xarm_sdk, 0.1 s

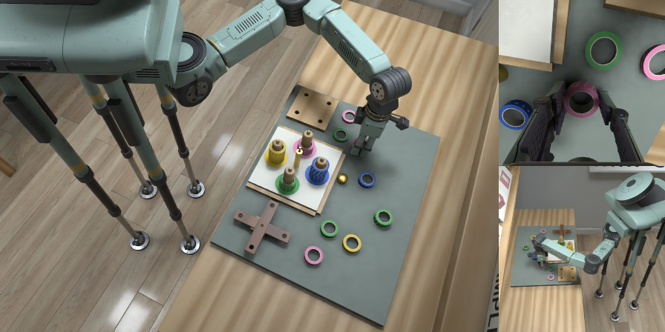R 720 -104 905, 0 0 -100, 26 97 -1, 43. Base. Camera 419 -686 1819, -2 48 -88, 100 3 0
arm.set_servo_cartesian([720.0, -104.1, 904.9, -179.7, -0.2, 165.1])
arm.set_gripper_position(305)
base.move(0.0, 0.0, 0.0)

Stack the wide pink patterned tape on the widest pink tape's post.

arm.set_servo_cartesian([708.5, -105.0, 936.2, -179.7, -0.1, 161.0])
arm.set_gripper_position(278)
base.move(0.2, 0.0, 0.0)
